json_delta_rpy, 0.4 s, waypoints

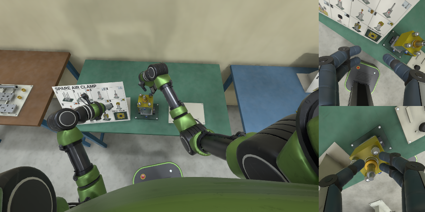R 586 -34 237, 0 0 -100, -64 -77 0, 25, tips 0 -22 145, 12 21 147, -12 20 147. L 442 203 341, 40 -2 -92, 29 -95 14, 39, tips 0 29 146, 12 -27 146, -12 -28 146. Base. Camera 95 -11 1001, 44 -8 -89, -19 -98 0

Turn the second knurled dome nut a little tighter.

{"right": {"position": {"x": 4.0, "y": 17.6, "z": 29.4}, "rotation": {"roll": 0.0, "pitch": -0.1, "yaw": 30.1}, "thumb": {"thumb_x": 0.0, "thumb_y": -0.6, "thumb_z": -0.5}, "index": {"index_x": 0.0, "index_y": -0.1, "index_z": 0.0}, "middle": {"middle_x": 0.0, "middle_y": 0.1, "middle_z": -0.1}}, "left": {"position": {"x": 0.1, "y": 0.0, "z": 0.0}, "grip": 0.32, "thumb": {"thumb_x": 0.0, "thumb_y": 0.1, "thumb_z": 0.0}, "index": {"index_x": 0.0, "index_y": 0.1, "index_z": -0.1}, "middle": {"middle_x": 0.0, "middle_y": -0.7, "middle_z": 0.2}}, "base": {"forward": 0.0, "left": -0.1, "turn_left": 0.0}}
